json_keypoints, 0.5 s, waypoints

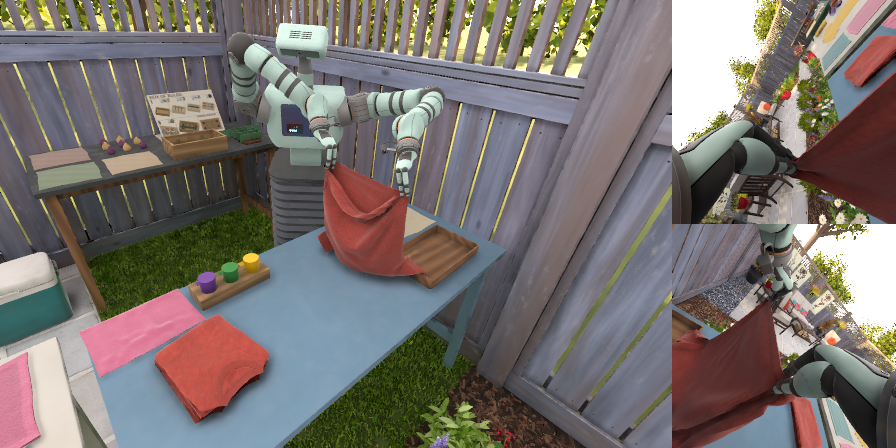R 462 107 366, 16 6 -99, 93 34 17, 0, tips 14 42 104, 18 47 107, 3 37 104. L 638 315 367, 33 16 -93, -91 33 -26, 0, tips 12 -37 105, 18 -43 106, 4 -41 106. Base. Camera 1464 92 775, -85 4 -53, 2 100 4
{"right": {"points": [442.3, 99.8, 484.7, 452.4, 103.2, 364.7, 470.9, 109.9, 368.1], "thumb": [13.7, 41.6, 104.1], "index": [18.2, 47.0, 106.6], "middle": [3.3, 36.7, 104.3]}, "left": {"points": [598.8, 295.4, 478.2, 629.4, 318.3, 364.0, 647.5, 311.6, 369.3], "thumb": [11.9, -37.1, 105.2], "index": [18.5, -43.3, 105.9], "middle": [3.9, -40.7, 106.2]}, "base": [0.0, 0.0, 0.000]}

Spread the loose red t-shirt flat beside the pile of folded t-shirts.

{"right": {"points": [483.6, 64.6, 437.1, 493.7, 67.8, 317.2, 512.8, 74.9, 320.7], "thumb": [17.1, 68.1, 90.0], "index": [15.6, 24.4, 97.0], "middle": [4.4, 30.2, 99.8]}, "left": {"points": [639.8, 259.6, 430.0, 670.8, 283.5, 316.1, 689.6, 276.5, 321.6], "thumb": [16.7, -68.8, 89.2], "index": [15.5, -22.6, 95.6], "middle": [4.1, -30.2, 99.8]}, "base": [0.0, 0.1, 0.000]}
